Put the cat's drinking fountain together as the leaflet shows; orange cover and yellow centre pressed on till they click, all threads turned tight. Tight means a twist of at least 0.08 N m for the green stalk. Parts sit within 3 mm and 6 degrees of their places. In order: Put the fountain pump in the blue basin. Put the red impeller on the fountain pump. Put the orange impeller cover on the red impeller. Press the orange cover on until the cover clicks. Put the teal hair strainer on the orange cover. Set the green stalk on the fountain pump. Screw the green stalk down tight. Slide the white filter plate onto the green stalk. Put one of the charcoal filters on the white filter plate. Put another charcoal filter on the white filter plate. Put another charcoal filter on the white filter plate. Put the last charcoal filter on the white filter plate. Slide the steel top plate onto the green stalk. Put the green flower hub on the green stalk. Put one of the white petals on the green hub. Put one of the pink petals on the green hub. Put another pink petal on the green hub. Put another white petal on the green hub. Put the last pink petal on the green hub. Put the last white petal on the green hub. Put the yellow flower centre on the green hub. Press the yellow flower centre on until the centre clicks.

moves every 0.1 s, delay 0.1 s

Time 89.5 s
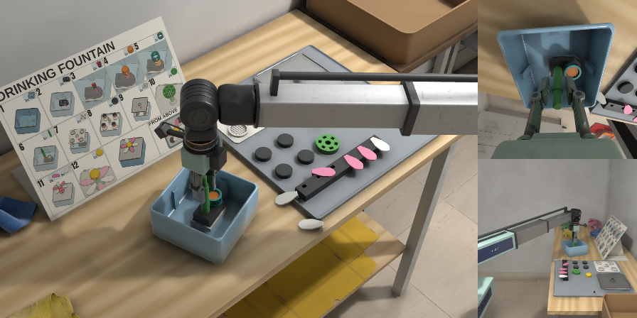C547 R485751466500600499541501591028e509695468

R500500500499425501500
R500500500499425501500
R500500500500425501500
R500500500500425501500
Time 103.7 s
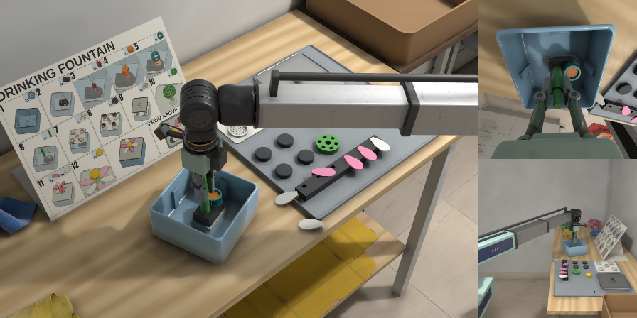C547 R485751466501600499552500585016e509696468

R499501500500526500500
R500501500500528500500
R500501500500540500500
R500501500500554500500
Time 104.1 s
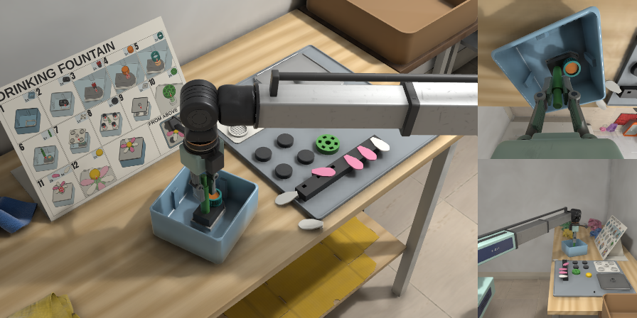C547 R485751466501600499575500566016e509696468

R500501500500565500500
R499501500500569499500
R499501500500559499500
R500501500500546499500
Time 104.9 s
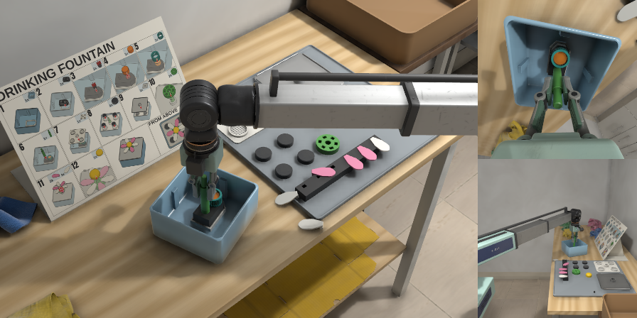C547 R485751466501600499594499465016e509696468

R500500501500540500500
R500500501500554499500
R500501500500565499500
R500501500501568499500
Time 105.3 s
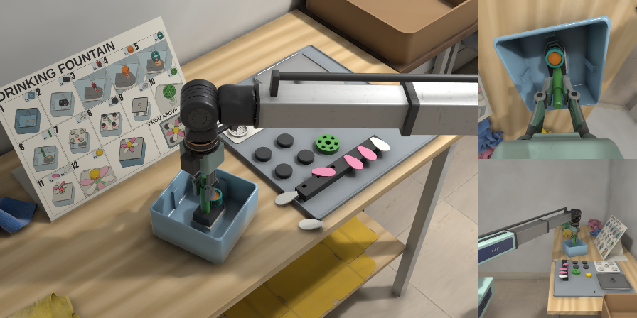C547 R485751466500600498576499435016e509696468

R500501500501552499500
hold
hold
R501500500500505500500
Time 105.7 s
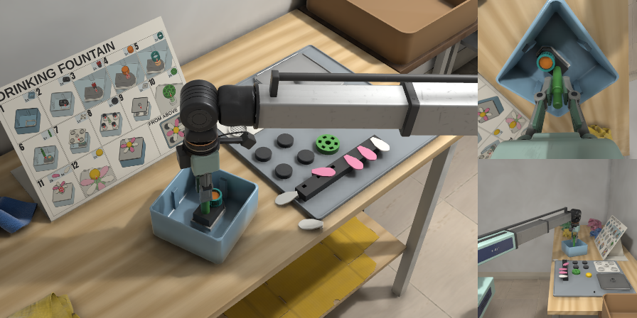C547 R484751466500600499527499404016e509696468

hold
hold
R500500500
R500500500500500500511
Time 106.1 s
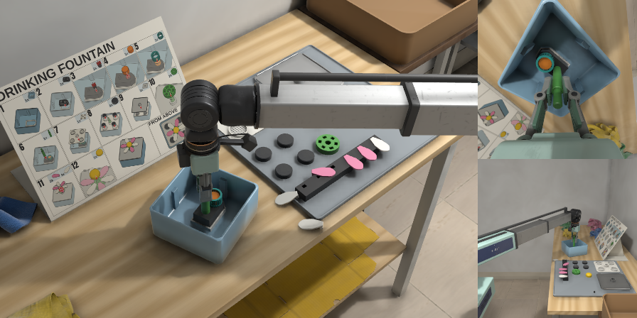C547 R485751466500600499523499403016e509696468

hold
hold
hold
R500500500500496500500
R500500500500479500500
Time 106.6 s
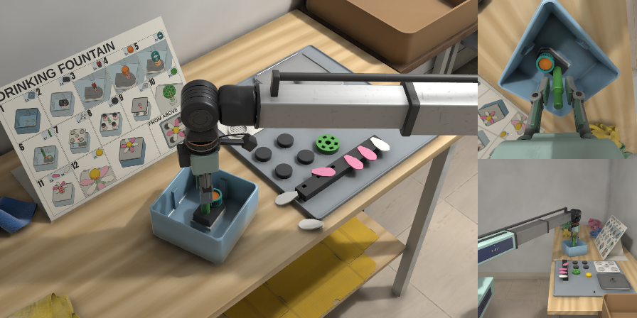C547 R485751466500600499523499403028e509696468

R500500500500458500500
R500500500500441500500
R500500500500432501500
R500500500500429501500
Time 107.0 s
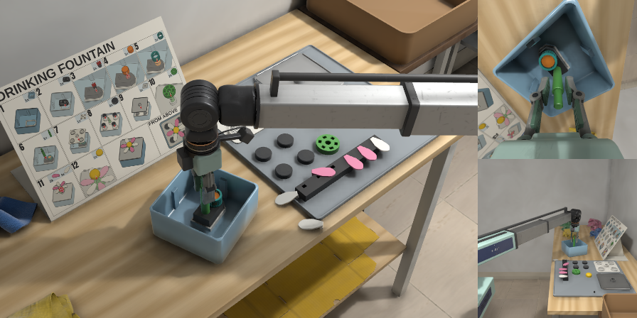C547 R485751466501600499560499420027e509696468

R500500500499428501500
R500500500499427501500
R500500500499427501500
R500500500500427501500
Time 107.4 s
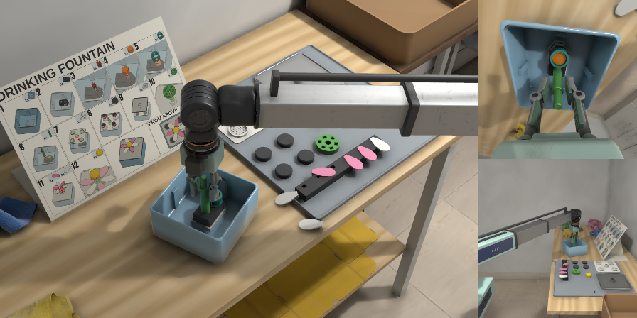C547 R485751466500600499597499474027e509696468

R500500500500427501500
R500500500500427501500
R500500500500430501500
R500500500500448501500
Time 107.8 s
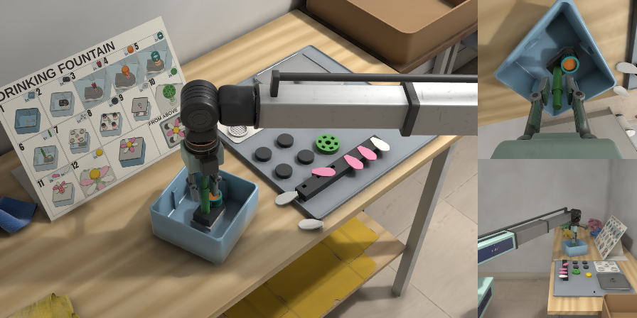C547 R485751466500600499582500557027e509696468

R500500500500469500500
hold
R500500500500495500472
hold
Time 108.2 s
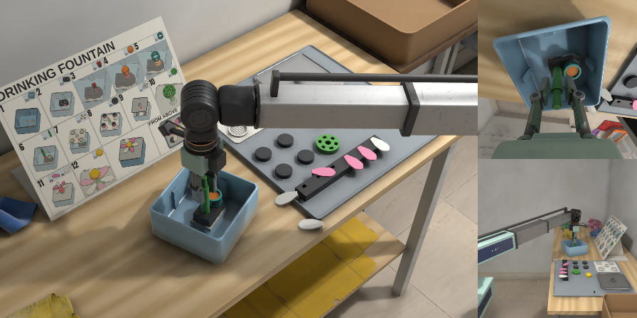C547 R485751466500600499558501581027e509696468

hold
hold
hold
hold
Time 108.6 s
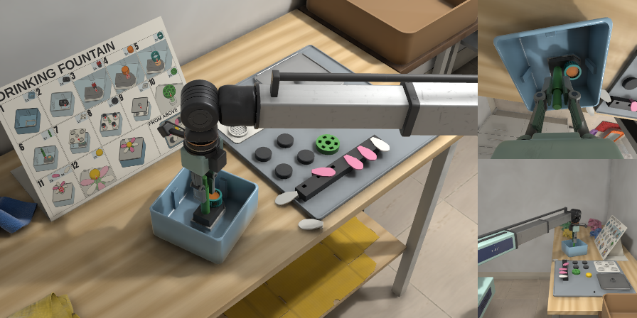C547 R485751466500600499557501582017e509696468

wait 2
R500500500500513500500
R500500500500525499500
R500500500500536499500
R500500500500539499500
